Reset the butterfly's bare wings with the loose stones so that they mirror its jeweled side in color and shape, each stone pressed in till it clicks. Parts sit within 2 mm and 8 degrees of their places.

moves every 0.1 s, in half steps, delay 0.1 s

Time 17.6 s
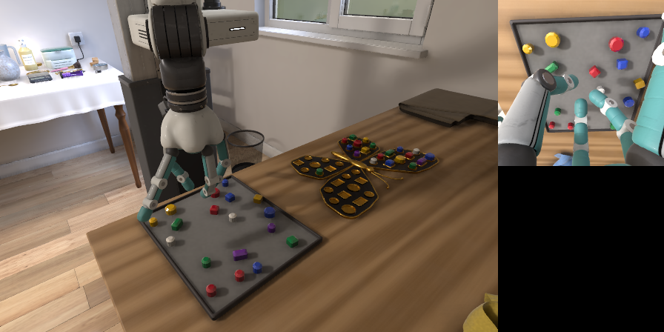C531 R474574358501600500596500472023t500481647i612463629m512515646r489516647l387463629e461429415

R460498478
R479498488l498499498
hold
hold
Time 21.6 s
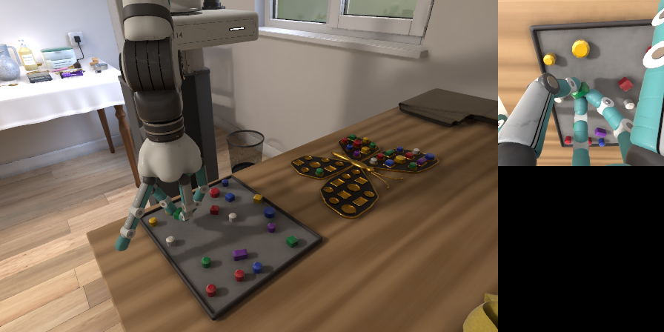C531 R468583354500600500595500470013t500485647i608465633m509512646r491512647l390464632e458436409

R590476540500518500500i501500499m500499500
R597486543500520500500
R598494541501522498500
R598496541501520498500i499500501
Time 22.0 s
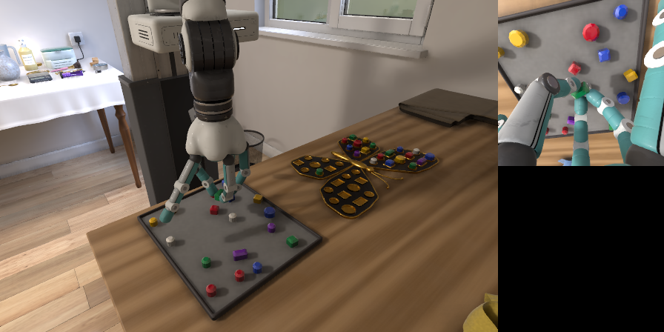C531 R488579362499600500590500456014t500485647i608465633m509512647r491512647l390464632e468432415

R598496541500520500500
R597498543500520500500
R597500543501520498500i501500499m500498499
R597498543501520498500
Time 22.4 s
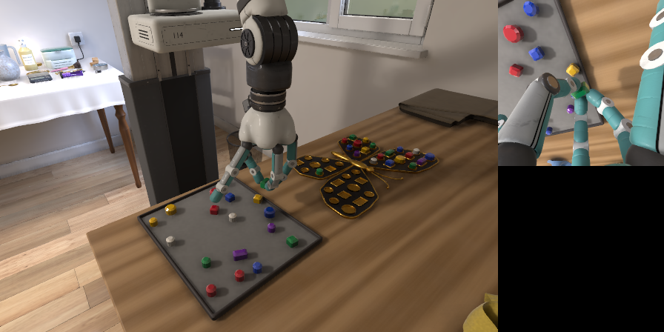C531 R509579371499600500582501443014t500485647i608465634m509512647r491512647l390464632e480431420

R598498541501520498500
R598502541499520497500
R595506542501520498500
R587512536501520498500
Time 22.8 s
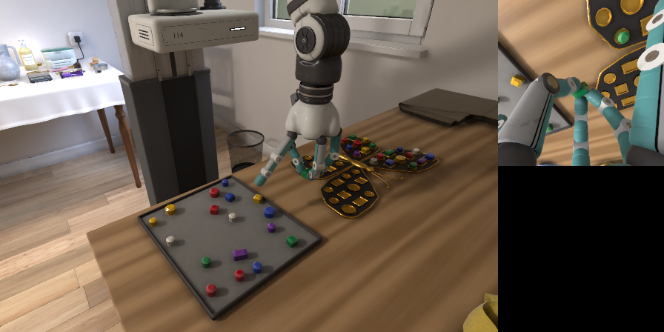C531 R531579380500600500573500431013t500485647i607465635m509512646r492512647l390464632e492434425

R576518531501520498500
R555520524501516498500
R537518516500512500500
R516510507
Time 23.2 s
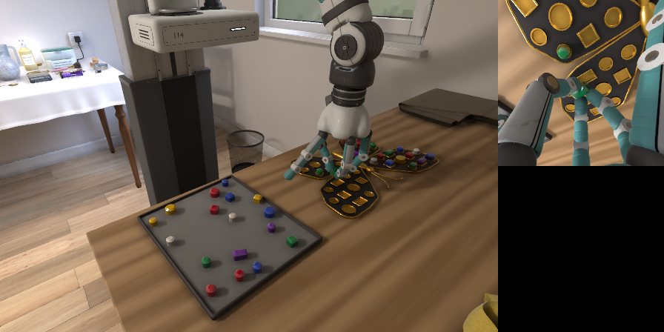C531 R546584386500600500563500422013t500485647i607465635m509512646r492512647l390464632e501439429

R503502503499502497500
hold
hold
hold
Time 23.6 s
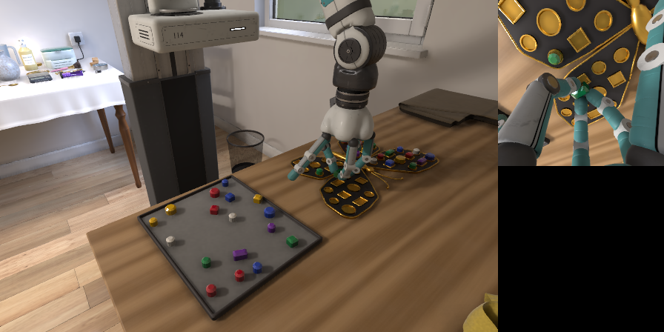C531 R548585387500600500561500421013t500485647i607465635m509512646r492512647l390464632e503440429

hold
R496498498
hold
R496498498
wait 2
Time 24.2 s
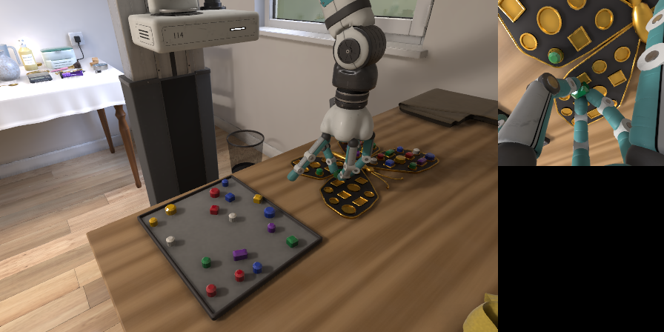C531 R548585386500600500561500421013t500485647i607465635m509512646r492512647l390464632e502440429

hold
R499506502
R499516502
R497518501
R497512501
